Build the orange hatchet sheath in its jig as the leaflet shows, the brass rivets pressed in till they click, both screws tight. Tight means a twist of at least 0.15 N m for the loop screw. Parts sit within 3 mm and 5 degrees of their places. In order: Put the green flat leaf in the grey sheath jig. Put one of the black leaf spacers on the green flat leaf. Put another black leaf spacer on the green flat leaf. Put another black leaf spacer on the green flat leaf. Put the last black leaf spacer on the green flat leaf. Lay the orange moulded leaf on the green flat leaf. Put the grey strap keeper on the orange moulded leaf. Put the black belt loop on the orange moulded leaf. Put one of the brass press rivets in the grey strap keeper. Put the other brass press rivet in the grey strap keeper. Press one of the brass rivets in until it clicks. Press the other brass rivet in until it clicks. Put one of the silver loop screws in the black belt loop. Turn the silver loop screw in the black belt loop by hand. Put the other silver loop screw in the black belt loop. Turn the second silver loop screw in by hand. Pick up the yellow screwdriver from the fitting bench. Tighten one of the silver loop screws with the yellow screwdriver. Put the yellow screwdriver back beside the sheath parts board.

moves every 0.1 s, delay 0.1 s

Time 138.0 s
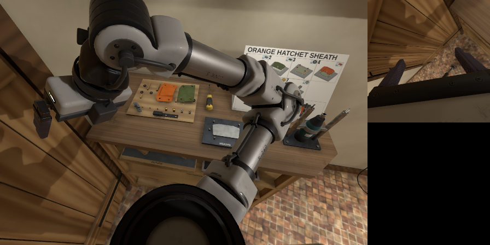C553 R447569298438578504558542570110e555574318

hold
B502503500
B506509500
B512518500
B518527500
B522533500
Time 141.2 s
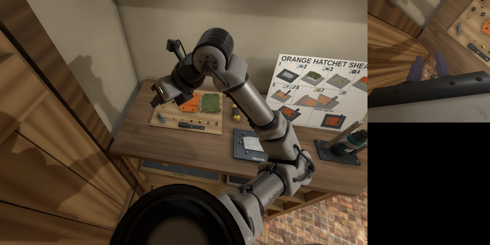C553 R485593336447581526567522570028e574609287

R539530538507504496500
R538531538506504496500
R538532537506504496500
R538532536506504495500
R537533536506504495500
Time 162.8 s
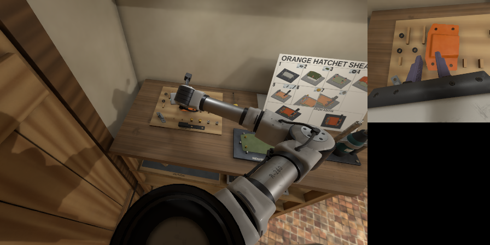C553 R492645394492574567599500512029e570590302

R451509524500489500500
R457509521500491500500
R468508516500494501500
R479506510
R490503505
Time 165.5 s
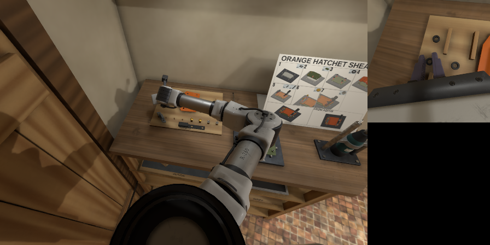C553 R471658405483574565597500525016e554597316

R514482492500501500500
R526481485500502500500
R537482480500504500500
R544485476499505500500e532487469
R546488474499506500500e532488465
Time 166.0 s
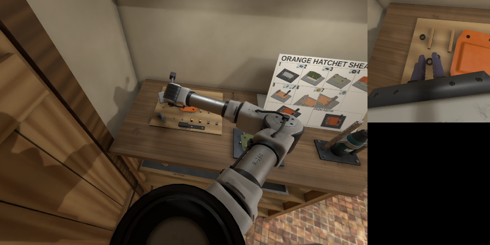C553 R486649397487574566598500521016e566591306

R547490474500507500500e531489462
R548492474500507500500
R549493474500507500500
R548495473499507500500
R548496473499507500500
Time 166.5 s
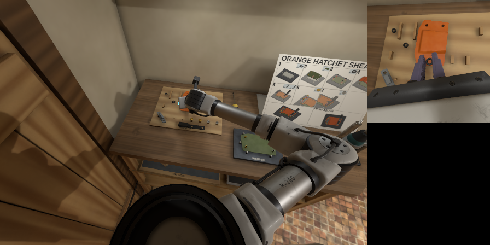C553 R510644384494574567600500509016e581587285

R549497473500507500500e517491455
R549498474500507500500
R548499473500507500500
R548500473500507500500
R549501473500507500500e507490452
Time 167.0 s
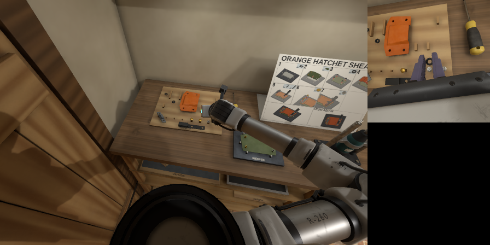C553 R536643370503574567600500496016e589584260

R549502474500506500500
R549503473500506500500
R547505474500506500500
R543507476500505500500
R537509479499504500500
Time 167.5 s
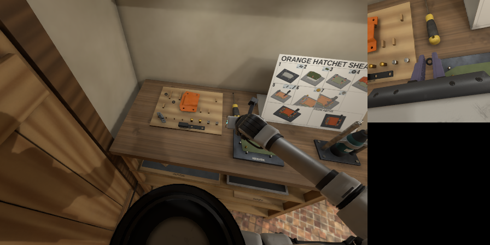C553 R560645357509574567599500486016e589581237

R527508485e498493480
R518506491500501500500
R509504495
hold
hold
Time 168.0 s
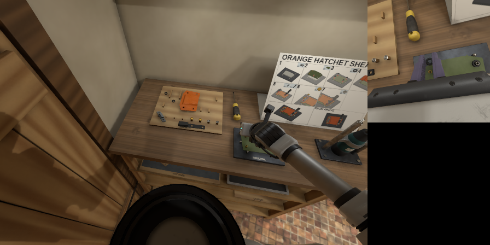C553 R568647353511574566599500484016e588578231

hold
R497502494
R494503489
R494505488
R495507491
R498508495
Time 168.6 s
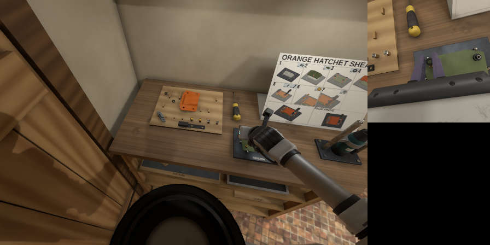C553 R567648349511574566599500484016e588580227

R499507498
R500506500
R500506500
R500507500
R500506500
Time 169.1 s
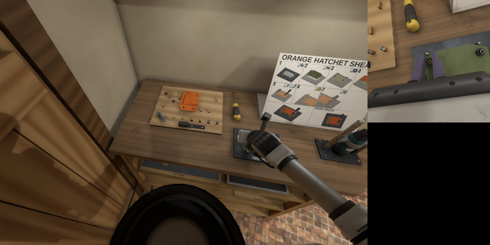C553 R566652348511574566599500484016e587583226

R500504500
hold
hold
R500500500500500500500
hold
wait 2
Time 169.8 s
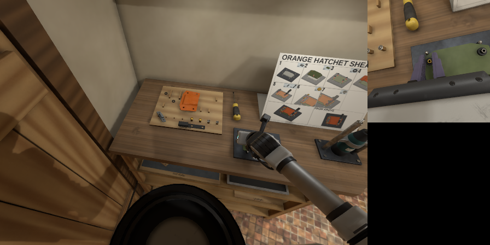C553 R566653348511574567599500484016e587584226

R500500500500500500510
R500500500500500500508
hold
hold
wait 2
R500498501
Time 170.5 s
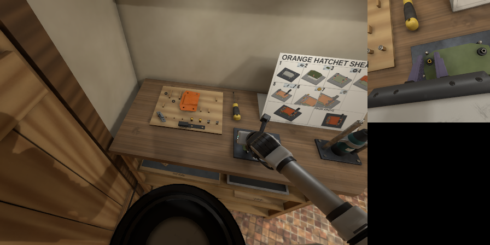C553 R566653348511574567599500484024e587584226

R498492501499500500500
R492485505
R480481514500498500500
R467482523500496500500e506496531
R457485529500494500500e506497543
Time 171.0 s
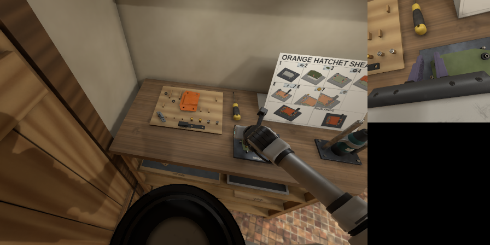C553 R559646353509574566599500486024e589581233

R452489533500493500505
R450493534500492500500
R450495534500492500500
R450497534500492500500e495505555
R450499534500491500500e491502556
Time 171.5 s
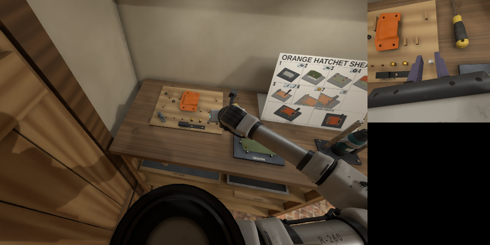C553 R533642370500574567600500500029e589583260

R450501534500491500500e488504554
R450502533500491500500e484505553
R450504533500492500500e481508551
R450505533501492500500e477508550
R451507533501492500500e474508548
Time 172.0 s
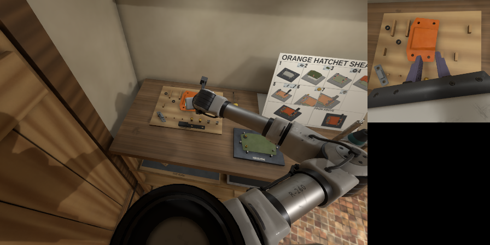C553 R507644387490575566599500515029e579586288

R453509532500493500500e472509545
R457510530500494500500e472508540
R463511525501496500500
R474510517501497500500
R485507510
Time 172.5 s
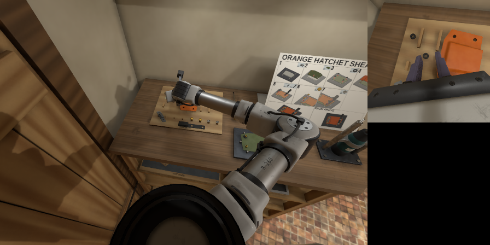C553 R486649400484575565597499524029e566590306

R494504505
hold
hold
hold
R500504503
R500509506
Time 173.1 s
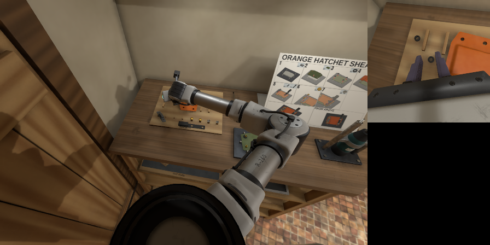C553 R485650402484574565597499525029e564592308

R500513506
R500514504
R500513502
R500510501
R500506500
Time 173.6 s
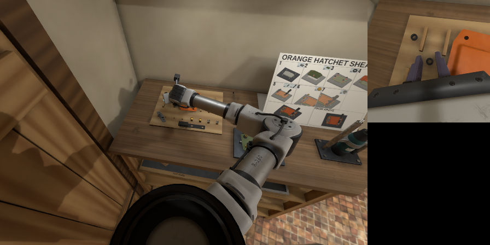C553 R485657404484575565597500525029e563596308

R500502500
hold
R500502500500500500471
hold
hold
hold
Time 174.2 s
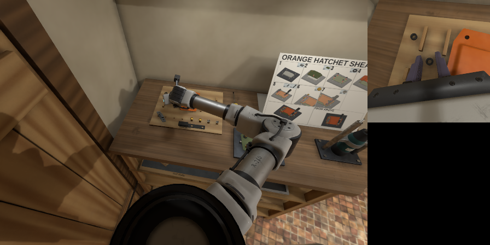C553 R485657404484574565597500525029e563596308

hold
hold
hold
hold
Re500492502
R501502500e499484505
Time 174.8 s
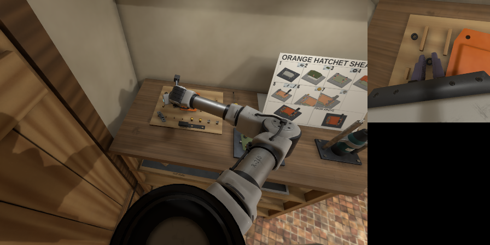C553 R484657404483574565597500525015e563595309

Re498479507
R501501500e498478507
R502495499e501486502
R504487498e504493497
R513478492e513488488
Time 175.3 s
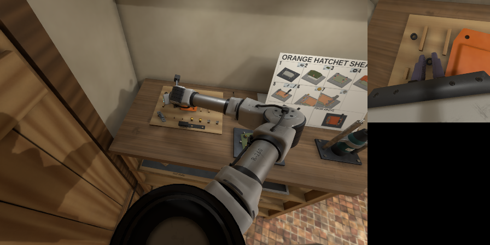C553 R485655403484574565597499525015e563587310

R524475484500502500500
R536476477500503500500
R542479472499504500500
R546483470499505500500
R547486469500506500500e526485455
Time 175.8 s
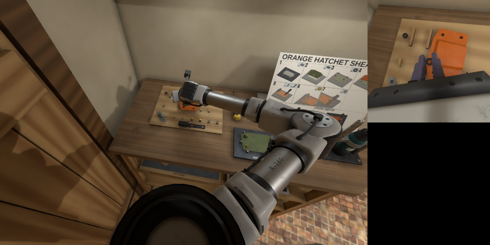C553 R501643393487574566598499520015e576578294

R548490469500506500500e523485454
R549492468500506500500e521486450
R549493468500506500500e517488450
R549496468499507500500e515489448
R548496469499507500500e512488448
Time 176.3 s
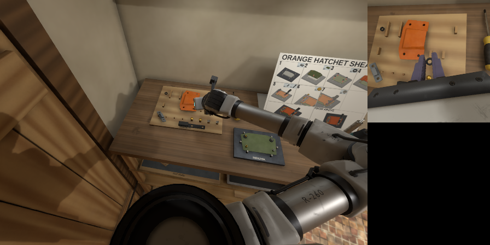C553 R526639377494574567600499509015e587572268

R549499468500506500500e508490447
R549499468500506500500e504489449
R549500468500506500500e501489449
R549501468500507500500e498489452
R549503468500507500500
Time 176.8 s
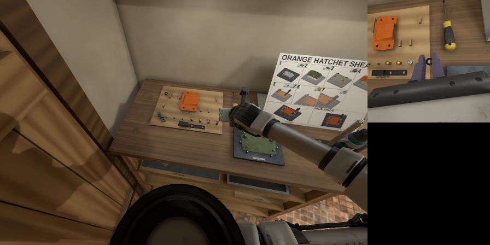C553 R551638361501574567600500498015e589567242

R549504468499506500500
R549506468499506500500
R550507468500505500500e490488465
R548510468500505500500e490481472
R544511471500505500500e490469488
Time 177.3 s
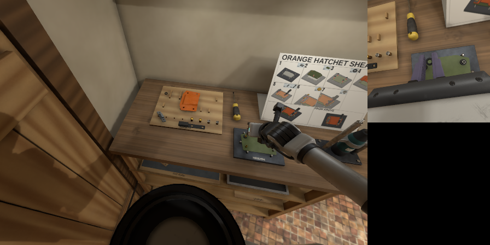C553 R577641345508574566599500488015e585560223

R539512475500504500500e491467498
R529512481e494479501
R519509487e497489502
R509505494e499493503
R504502498e500498502
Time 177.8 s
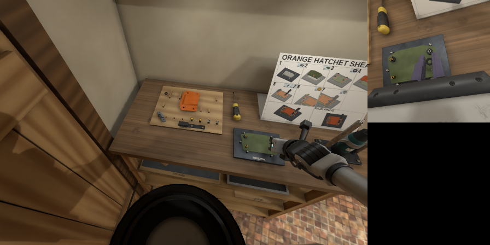C553 R592647335511574566599500483015e582550222

Re500499501
hold
hold
R498501498
hold
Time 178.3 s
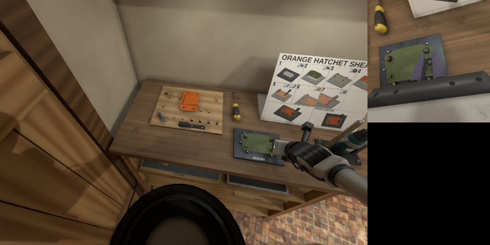C553 R593647335511574566599500484015e582550222

hold
hold
hold
R500499506500503500500
R499498512500506500500
R499497520500510500500e508527504
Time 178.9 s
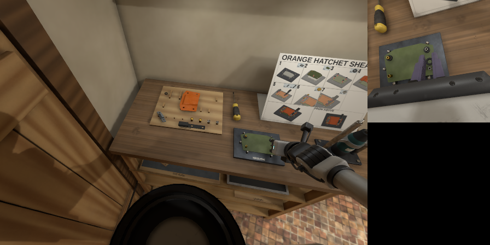C553 R592647336513574566598500481015e583554222

R499496524500513500500e509528510
R500496522500515500500
R501497514500516500500
R502499503500516500500
R503501495500516499500
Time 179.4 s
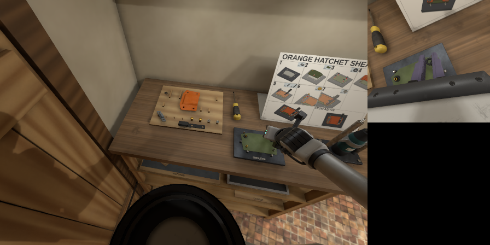C553 R592644345528575560591500458015e587567226

R503502490500516499500
R504502489500516500500
R504502489500516500500e501511503
R504503489500516500500e502508504
R503503488500516500500
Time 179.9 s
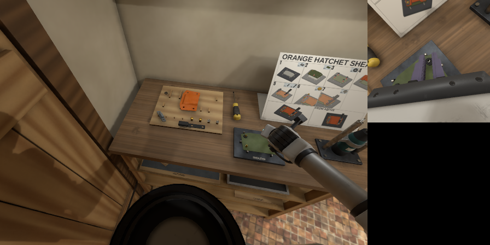C553 R594645340545574550575500434015e587574226

R503502488500516500500
R502504488500515500500
R503502490500514500500
R503502492500511500500
R502501494499508500500
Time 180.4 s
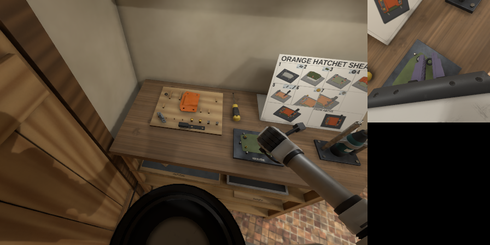C553 R596648334556574537555500416015e588581228

hold
R500500499
hold
hold
R495502497
R491504494
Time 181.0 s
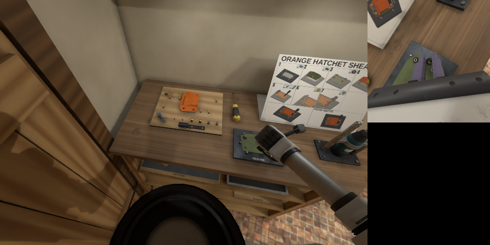C553 R596649333558574534551500414015e588581229

R490505493
R492506494
R496506497
R499506499
R500506500
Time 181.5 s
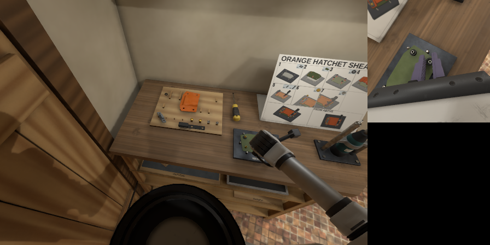C553 R592652330558574534551500414015e588583228

R500506500
R500506500
R500506500
hold
hold
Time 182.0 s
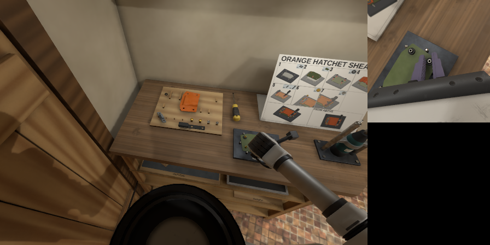C553 R592654330558574534551500414015e588585228

R500500500500500500500
hold
hold
hold
R500500500500500500510
R500500500500500500508
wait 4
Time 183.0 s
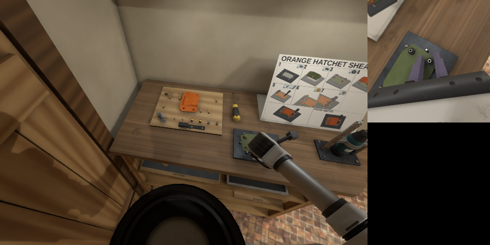C553 R592654330558574534551500414023e587585228

hold
R499495501
R497489502
R487485510500496500500
R474484520500492501500
R462486530500486501500
R456488535499481501506
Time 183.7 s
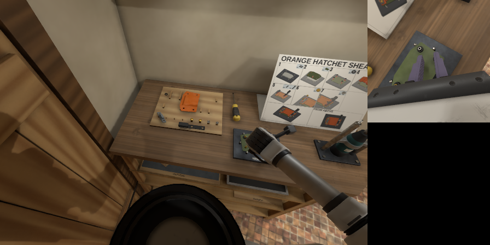C553 R585648336555574538557500418023e589583234

R453491537499477500500e504491529
R452492537499475500500e503490529
R451495537500474501500e501491530
R451496537500474501500
R451497537499473501500
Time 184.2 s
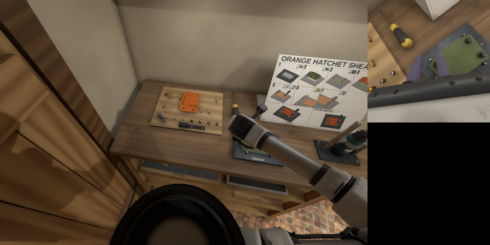C553 R560644354534575556586500449029e590578250

R451498537499472501500
R451499537500472501500
R452499537500473500500e494489538
R452500537499473500500
R451500536499473500500
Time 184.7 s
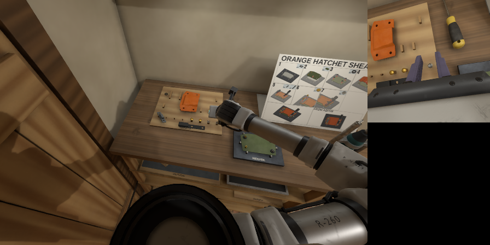C553 R535643373504577564600499495029e587574269

R452502536499473500500
R452502536500473500500
R453503535500474500500
R453503535500475500500
R454503535500475500500
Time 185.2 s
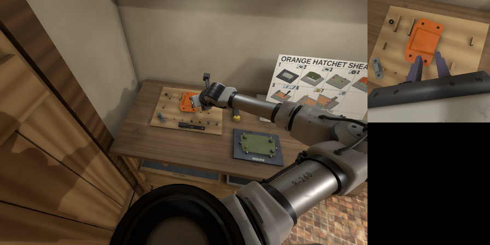C553 R510645391475578558591499541029e577569292

R454505535500476500500
R455506535500478499500
R455508535500479499500
R458509531499482499500
R462510528500486499500
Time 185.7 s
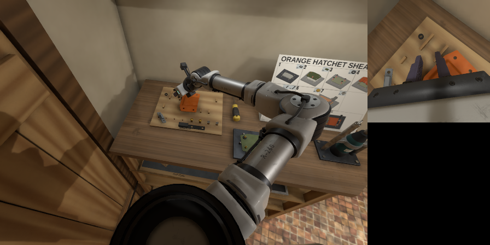C553 R485648408454578542567500574029e560579313

R471508521500491499500
R481506514
R491503507501499500500
R497501503501499500500
hold
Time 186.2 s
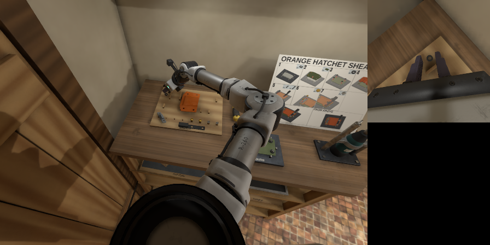C553 R474651416450579536558500581029e551585320

hold
R497506501
R495511502
R493515503499500500500
R495516503
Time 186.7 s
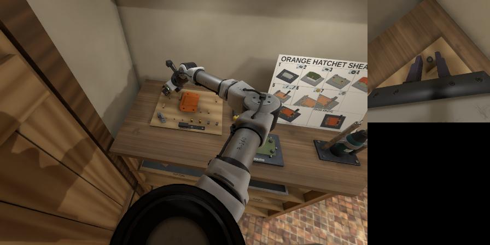C553 R473654417450579536558500582029e549587321

R497514501
R500511500
R500506500
hold
hold
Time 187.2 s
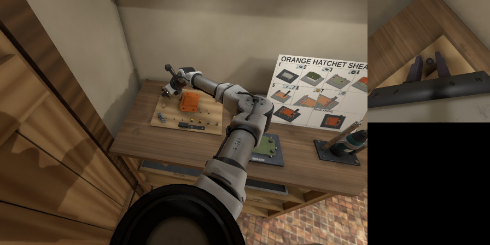C553 R472659417450579535558500582029e548590322

R500503500500499500471
hold
hold
hold
hold
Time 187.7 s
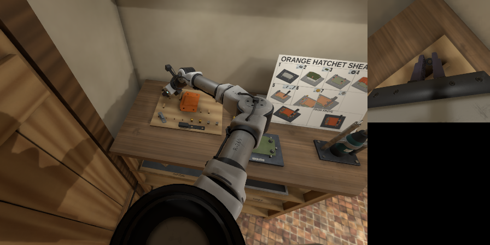C553 R471659417449579535557501582015e548590322

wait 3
R502496499
R504488496500502499500
R514481487500506500500
R525480476500511500500
R535482467500518501500
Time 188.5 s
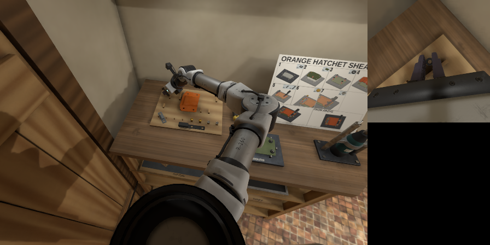C553 R476654414452579538562500579015e556582317

R538485462499523501500e534457468
R540489459499527501500e533466463
R531493467499522501500
R516497484
R504499497499503500500
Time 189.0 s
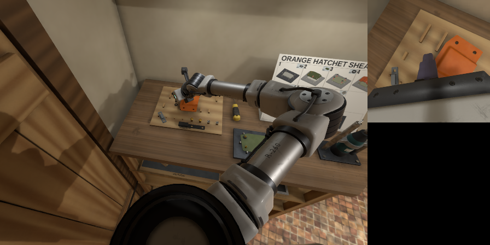C553 R493647397469579554587500550000e569567303

hold
hold
hold
R499500500500497500529
R498500500500494500500
